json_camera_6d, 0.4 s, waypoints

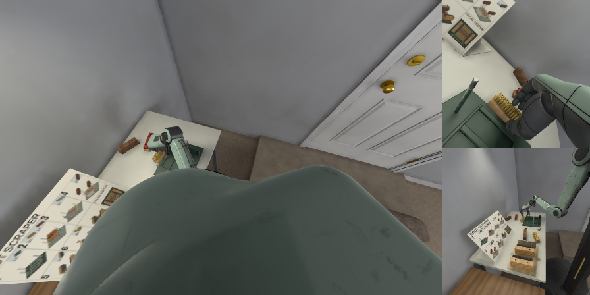R -361 18 892, -6 38 92, -98 -22 2, 36, tips 19 29 149, 27 84 150, 5 84 149, -16 85 146. Base. Camera 890, 0 -46 -89
{"arm": {"position": [-0.361, 0.018, 0.892], "rotation": [-0.210, 0.899, -0.384, -0.976, -0.218, 0.023], "gripper": 0.036, "thumb": [0.019, 0.029, 0.149], "index": [0.027, 0.084, 0.150], "middle": [0.005, 0.084, 0.149], "ring": [-0.016, 0.085, 0.146]}, "base": [0.000, 0.000, 0.000]}

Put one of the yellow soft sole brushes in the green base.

{"arm": {"position": [-0.410, -0.002, 0.896], "rotation": [-0.236, 0.869, -0.434, -0.960, -0.140, 0.242], "gripper": 0.053, "thumb": [0.019, 0.020, 0.149], "index": [0.027, 0.092, 0.150], "middle": [0.005, 0.092, 0.149], "ring": [-0.016, 0.093, 0.146]}, "base": [0.000, 0.000, 0.000]}
